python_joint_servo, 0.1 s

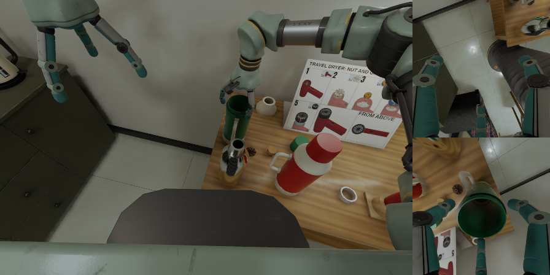R joints 101 21 -111 82 -103 89 -168, 565 -112 207, 0 0 -100, 95 32 0, 107, tips 0 -61 147, 53 31 147, -54 31 147. L joints 120 45 -86 111 -110 134 -69, 398 217 450, 0 0 -100, 0 -100 0, 142, tips 0 82 147, 71 -41 147, -71 -41 147. Torso joints 413. Base. Camera 99 2 657, 57 1 -82, 2 -100 0
right.servo_j([1.763, 0.370, -1.943, 1.425, -1.801, 1.547, -2.928])
right.gripper.move(0.107)
right.move_thumb(0.000, -0.061, 0.147)
right.move_index(0.053, 0.031, 0.147)
right.move_middle(-0.054, 0.031, 0.147)
left.servo_j([2.099, 0.793, -1.495, 1.935, -1.912, 2.334, -1.203])
left.gripper.move(0.142)
left.move_thumb(0.000, 0.082, 0.147)
left.move_index(0.071, -0.041, 0.147)
left.move_middle(-0.071, -0.041, 0.147)
torso.move(0.413)
base.move(0.000, 0.000, 0.000)

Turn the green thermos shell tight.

right.servo_j([1.763, 0.368, -1.945, 1.422, -1.798, 1.545, -2.965])
right.move_index(0.054, 0.031, 0.147)
base.move(0.000, 0.000, -0.001)
